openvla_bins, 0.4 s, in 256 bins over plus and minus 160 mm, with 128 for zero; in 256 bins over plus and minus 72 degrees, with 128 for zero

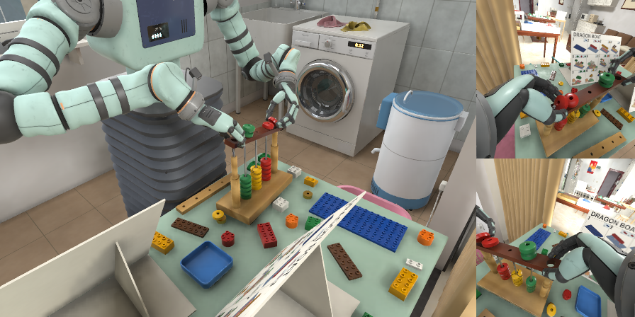R -10 -44 736, 34 50 80, 78 33 -53, 22, tips 13 21 105, 20 53 105, 6 57 105. L 97 -104 866, -60 79 -5, -70 -50 50, 24, tips 13 -23 103, 20 -60 105, 6 -59 105. Base. Camera 1320, -3 -83 -55

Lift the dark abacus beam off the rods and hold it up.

128 128 128 128 128 128 24 128 128 128 128 128 128 128 128 128 128 125 125 128 128 128 29 128 130 130 128 128 128 128 127 129 128 128 128
